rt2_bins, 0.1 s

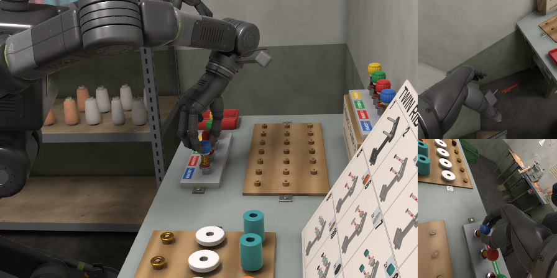R 441 -315 81, -3 -2 -100, -86 -51 4, 20, tips 15 30 124, 24 65 125, 5 65 125, -10 42 56, -22 42 51. L 468 252 196, 0 0 -100, -100 0 0, 96, tips 15 12 123, 21 -106 124, 4 -106 125, -13 -107 122, -28 -104 102. Base. Camera 363 -1309 508, 8 92 -39, 99 -12 -7

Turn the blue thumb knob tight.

0 128 128 128 128 128 86 242 128 128 128 128 128 128 128 128 128 128 128 128 128 128 128 128 128 128 128 128 128 0 128 128 128 128 128 128 128 128 128 128 128 128 128 128 128 128 128 128
